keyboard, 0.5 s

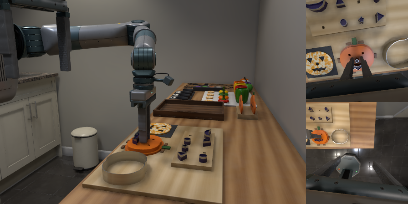R -231 49 542, 0 100 0, -40 0 -92, 128. L -30 306 824, 0 100 0, -25 0 -97, 25. Base. Camera 352, 0 22 98, 100 1 0

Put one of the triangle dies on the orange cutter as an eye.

L> d14 r29 s16 q8
